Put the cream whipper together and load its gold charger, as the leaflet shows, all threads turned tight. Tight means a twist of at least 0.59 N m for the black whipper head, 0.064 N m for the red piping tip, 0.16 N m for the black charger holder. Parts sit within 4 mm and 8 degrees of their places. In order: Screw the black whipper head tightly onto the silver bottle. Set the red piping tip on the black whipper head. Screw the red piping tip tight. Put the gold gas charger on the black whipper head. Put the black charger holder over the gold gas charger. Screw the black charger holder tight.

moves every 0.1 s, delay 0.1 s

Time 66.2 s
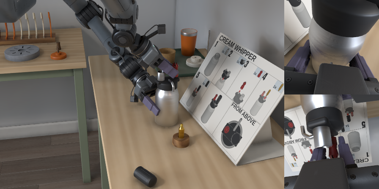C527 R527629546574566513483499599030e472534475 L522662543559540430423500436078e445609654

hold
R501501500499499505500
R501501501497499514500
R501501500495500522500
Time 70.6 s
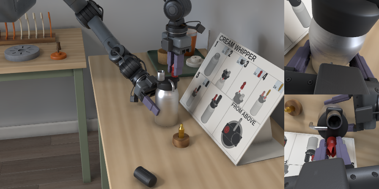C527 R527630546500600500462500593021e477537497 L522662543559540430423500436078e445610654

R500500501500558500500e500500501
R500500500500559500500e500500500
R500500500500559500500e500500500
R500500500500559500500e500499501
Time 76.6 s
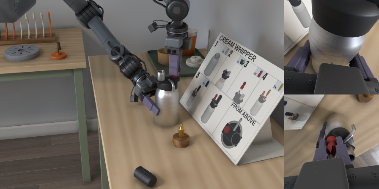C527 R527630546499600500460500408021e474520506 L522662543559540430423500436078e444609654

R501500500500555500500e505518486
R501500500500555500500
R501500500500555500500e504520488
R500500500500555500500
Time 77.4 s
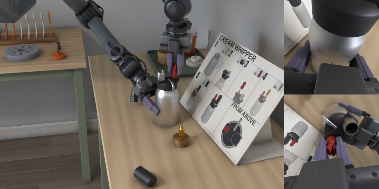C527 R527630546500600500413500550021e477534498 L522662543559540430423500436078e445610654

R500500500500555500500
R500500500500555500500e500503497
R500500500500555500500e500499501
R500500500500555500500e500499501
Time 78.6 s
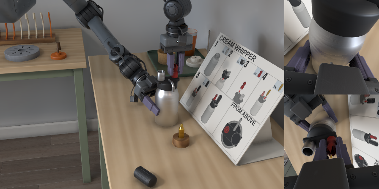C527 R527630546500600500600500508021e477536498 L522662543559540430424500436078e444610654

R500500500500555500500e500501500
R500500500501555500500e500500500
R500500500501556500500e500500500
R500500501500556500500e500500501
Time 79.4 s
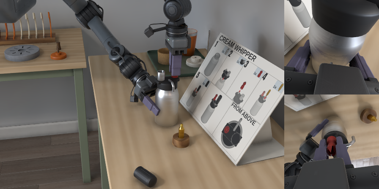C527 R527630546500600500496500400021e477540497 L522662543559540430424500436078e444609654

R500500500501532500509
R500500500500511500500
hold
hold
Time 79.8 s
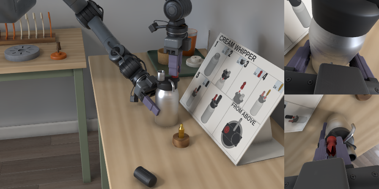C527 R527630547500600500458500409026e477542497 L522662543559540430424500436078e445610654

hold
R500500500500496500500
R500500500501476500500
R500500500501455500500
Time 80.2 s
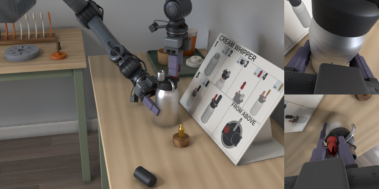C527 R527630547500600500465500406030e477541497 L522662543559540430424500436078e444610654

R500500499500446500500e499485502
R500500500500444500500
R500500500500443500500
R500500500500443500500
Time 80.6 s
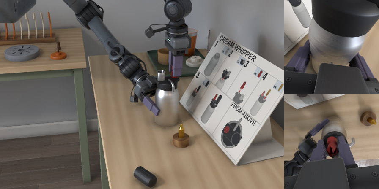C527 R527630547499600500544501410030e477535498 L522662543559540430424500436078e445610654

R500499500500444499500e498484504
R500499499500444499500
R500500499500444500500
R500500500500444500500
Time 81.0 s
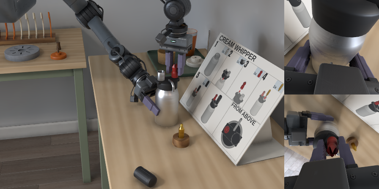C527 R527630546500600500597500475030e476529501 L522662543559540430424500436078e445610654

R500499500500444500500e499494503
R500500500500444500500e500500500
R500500500500444500500e500500500
R500500500500443500500e500500500
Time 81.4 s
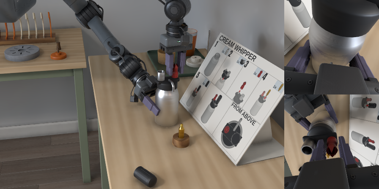C527 R527630547500600500582500557030e476528501 L522662543559540430424500436078e444609654

R500500500500443500500e500501500
R501500499500444500500e500500501
R501500500500444500500e499498499
R500500500500444500500e499497500
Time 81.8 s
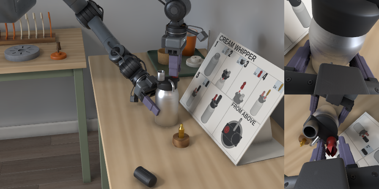C527 R527630546500600500510500599030e476527502 L522662543559540430424500436078e444610654

R500500499500444500500e500500500
R500499500500444500500e500501498
R500500500500444500500e500501498
R500500500500443500500e499497500
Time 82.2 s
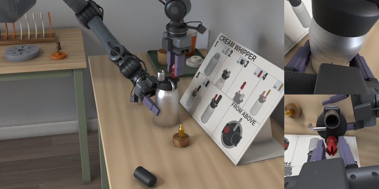C527 R527630547500600500432500573030e476527502 L522662543559540430424500436078e445610654

R500500500500443500500e499497500
R500500499500444500500e500500499
R500500499500444500500e500500498
R500500500500444500500e500499501
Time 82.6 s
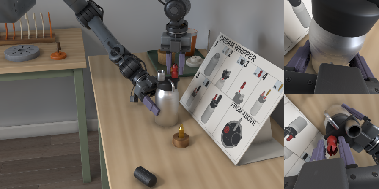C527 R527630546500600500400500496030e476527502 L522662543559540430424500436078e445610654

R500500500500443500500
R500500500500445500500
R500499500500451501500
R500499500500458500500
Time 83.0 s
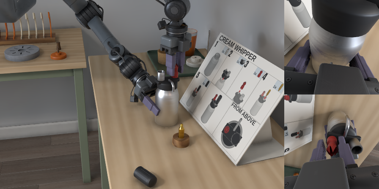C527 R527630546500600500436500423030e475523505 L522662543559540430424500436078e444610654

R500500500500464500485e493481516
R500500499500479500500
hold
hold
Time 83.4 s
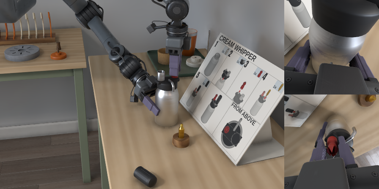C527 R527629546500600500474500403030e473518509 L522662543559540430424500436078e445610654

hold
hold
hold
hold
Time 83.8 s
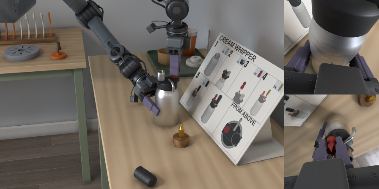C527 R527629546500600500474500404020e473518509 L522662543559540430424500436078e445610654

R500500501500525500500
R500500501500550500500
R500501501501558500500e507520485
R500501500501559500500e508527481
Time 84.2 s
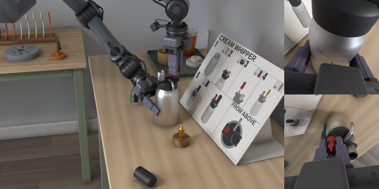C527 R527629546500600500432500427020e474522505 L522662543559540430424500436078e444610654

R500501500501559500500
R500501500501559500500
R500500501500559500500
R500500501500559500500
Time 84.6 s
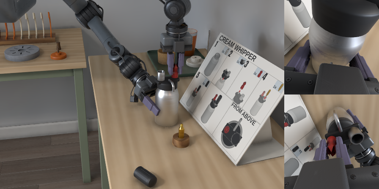C527 R527630546500600500400500507020e476531500 L522662543559540430424500436078e444610654

R500500501501559500500e502514496
R501501500501559500500
R500500501500558500500
R500500501500559500500e500504497
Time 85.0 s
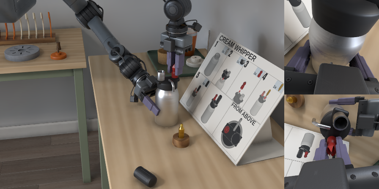C527 R527630546500600500443500582020e477537498 L522662543559540430424500435078e444610654

R501500500500559500500e500500499
R500500500500558500500e500500500
R500500501500559500500e500499500
R500500500500559500500e500500500
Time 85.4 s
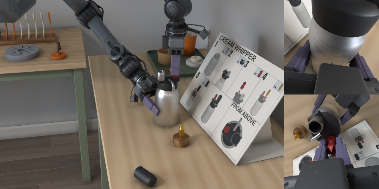C527 R527630546500600500529500596020e477537498 L522662543559540430424500436078e445610654

R501500500500559500500e500500500
R501500500500559500500e500499500
R500500500500559500500e500501500
R500500500500559500500e500501500
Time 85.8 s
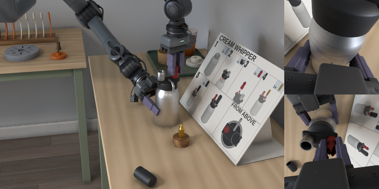C527 R527630546499600500593500537020e477537497 L522662542559540430424500436078e445610654

R500500500500558500500e500501500
R500500500500558500500e500500500
R500500500500559500500e500500501
R500500500500559500500e500499501
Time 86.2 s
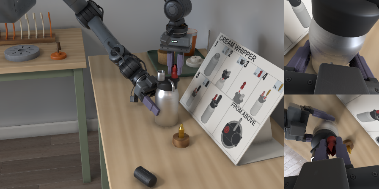C527 R527630546500600500587500451020e477537497 L522662543559540430424500436078e445610654

R500500500500559500500e500500500
R500500500500559500500e500500501
R500500500500559500500
R500500500500556500500
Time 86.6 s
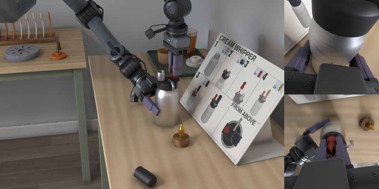C527 R527630546500600500516500401020e477538497 L522662543559540430424500436078e445610654

R500500500500545501500e501508498
R500500500500532500500
R500500501500517500500
hold
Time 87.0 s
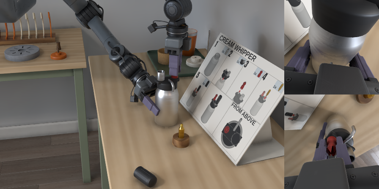C527 R527630546500600500457500410021e477541497 L522662542559540430423500436078e445609654

hold
hold
R500500500501500500510
R500500500501500500509
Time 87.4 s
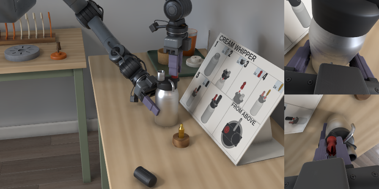C527 R527630546500600500456500410021e477541496 L522662542559540430423500436078e445610654

hold
hold
hold
hold
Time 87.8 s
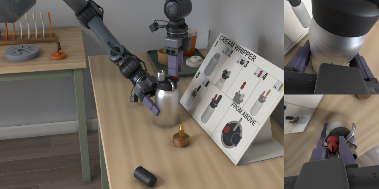C527 R527630546500600501456500410030e477541496 L522662542559540430423500436078e445610654

hold
hold
R500491500500489500500
R500481500500477499500e498477499
R501472496500464496500e495466489
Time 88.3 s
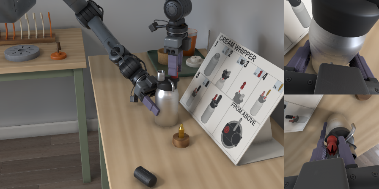C527 R527627546500600501467501406030e477537496 L522662542559540430423500436078e445610654

R499470491501453493508e492468475
R497481483502449488500e488476457
R496495476502450484500e484486445
R495507473501451481500e480494442
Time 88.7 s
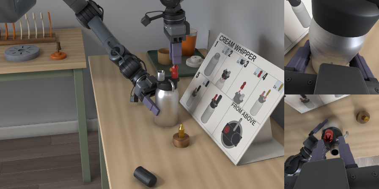C527 R526618541513599506536501407030e472526479 L522662543559540430423500436078e445610654

R495513474499452478500e478500446
R494517475495454476500e477504451
R495518477493455475500e477508457
R495519478490457475500e476511460
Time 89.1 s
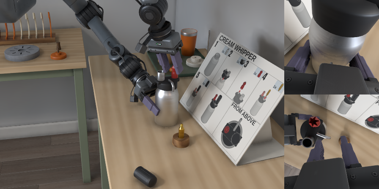C527 R524624530536591520585476453038e462527457 L522662543559540430423500436078e445609654

R496519479488461474500e477514465
R496519482487464474500e480516472
R496519483486466473500e481516476
R497519483484468472500e483519479
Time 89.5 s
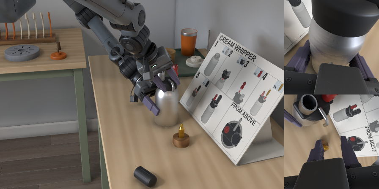C527 R522632521555578531579440512038e453534444 L522662543559540430423500436078e445610654

R497520483482470471500e487522484
R497520484480472470500e490524487
R498520485479474470500e492531491
R498520486478476469500e490538492
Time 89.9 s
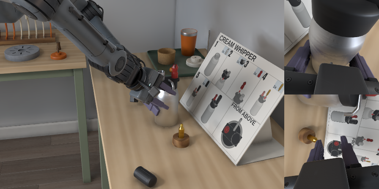C527 R520641513570560539532425558038e448545439 L522662542559540430423500436078e445609654

R498522486476477467500e491545496
R498523485473478463500e489551499
R500525487471480461500e486557503
R501525489470483461500e483560507
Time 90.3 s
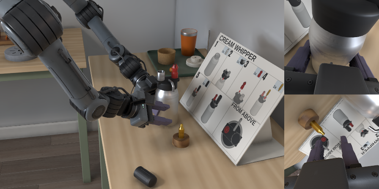C527 R519651507581538546474453584038e443566438 L522662542559540430423500436078e445610654

R503520493475488468500e485551510
R504515497482493477500e488537510
R504507499490497487500e493521507
hold
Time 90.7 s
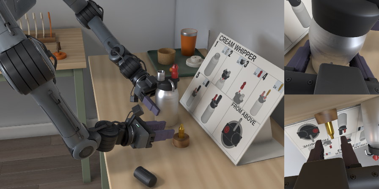C527 R520659504585518550450498586038e438583442 L522662542559540430423500436078e445610654

hold
R509503504e501506504
R518507509e503512510
R523509513e507514515
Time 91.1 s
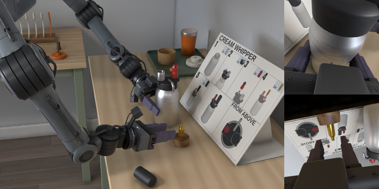C527 R523661505585518549450500586038e438586444 L522662542559540430424500436078e445610654

R524510514e511514519
R519509511
R512506507
R505502503
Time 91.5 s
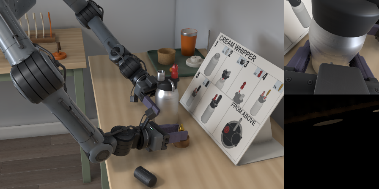C527 R532665511585517550450500586038e442590451 L522662542559540430423500436078e445610654

R502500501
hold
R500500500500500500475
hold
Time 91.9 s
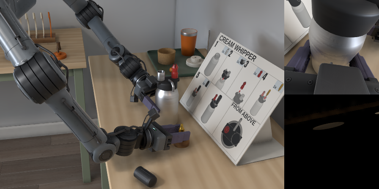C527 R533665511585518549450500586038e442590451 L522662542559540430423500436078e445610654

hold
hold
hold
hold
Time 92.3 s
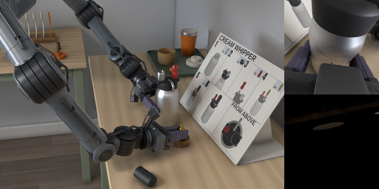C527 R533665511585518549450500586017e442590451 L522662542559540430423500436078e445610654

hold
R501500500500500500495
hold
hold
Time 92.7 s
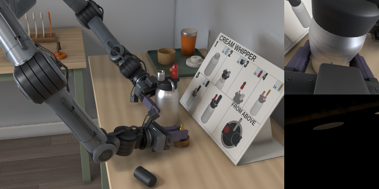C527 R533665511585518549450500586017e442590451 L522662542559540430423500436078e445610654

hold
R500490500502501501500
R499480501506501502500
R499470502518503508500
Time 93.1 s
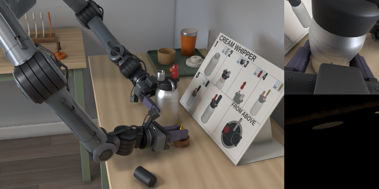C527 R533662512585517549451497587017e442588448 L522662542559540430423500436078e445610654

R498463505532505514500
R496461508543506519500e490491485
R494463512550506521500e490495489
R493464515552505522500
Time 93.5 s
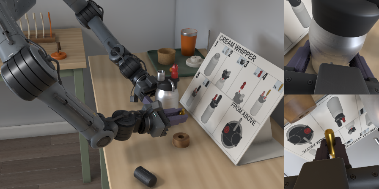C527 R532646514586511550464443574017e437584442 L522662542559540430423500436078e445610654

R492466517553503523500
R491467518553502523500
R491468520553501523500e493504498
R490470521553499523500e495506501
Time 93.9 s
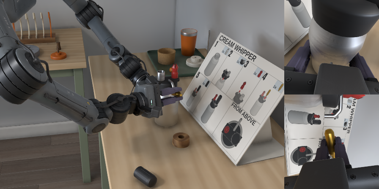C527 R528631522586500550496400508017e432585440 L522662542559540430423500436078e445610654

R489471523553498523500e495508502
R488474525552496524500
R488476527552495523500
R487482527552494523500
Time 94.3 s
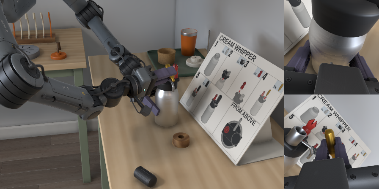C527 R523619532586491550530430435017e430590442 L522662542559540430423500436078e445610654

R486489527549493521500e498520515
R490496520538494516500
R494502513525495511500
R497503505512497505500
